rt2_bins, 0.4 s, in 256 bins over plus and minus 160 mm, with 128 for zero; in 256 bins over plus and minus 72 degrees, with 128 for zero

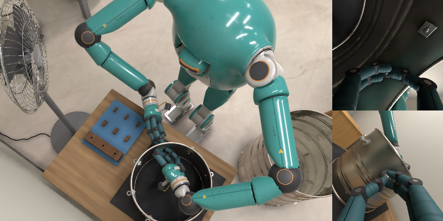R 422 136 132, 49 87 8, 42 -32 85, 0, tips 0 -6 144, 12 6 146, -12 1 144. L 436 158 134, -29 -88 -37, 46 -47 75, 2, tips 0 11 129, 12 -1 128, -12 -16 131. Base. Camera 644 344 1253, -27 -24 -93, -74 68 4

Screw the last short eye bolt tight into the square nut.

0 124 131 127 176 196 144 255 128 131 126 128 125 126 128 126 127 128 128 128 128 128 128 255 128 128 128 128 128 128 128 128 128 128 128 128
